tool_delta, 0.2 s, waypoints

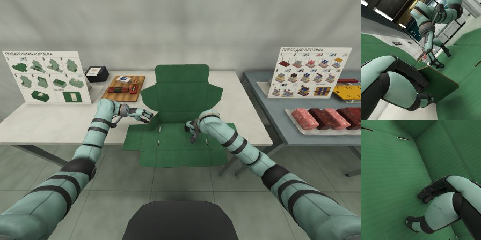R 54 529 330, 5 100 -7, -53 8 84, 39, tips 14 21 104, 17 73 105, 3 73 105. L -158 493 389, 57 82 0, -82 57 0, 10, tips 13 -27 104, 18 -49 104, 4 -51 105. Base. Head 0 43. Camera 1347, 0 78 63, 100 0 0

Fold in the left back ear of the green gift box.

R495500510506499485466t501517494i500479497m501489499 L505473513501500500501t500500500i500498501m500501500 B500500500
